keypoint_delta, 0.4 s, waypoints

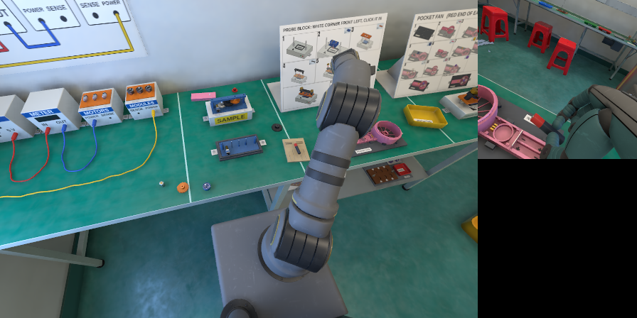R 411 511 461, 39 91 10, 19 2 -98, 2, tips 14 28 90, 16 46 92, 5 38 54. Base. Camera 602, 0 84 54, 100 0 0

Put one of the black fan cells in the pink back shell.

R510543501501500496499500504t502504499i501497497m500500501 B500500500
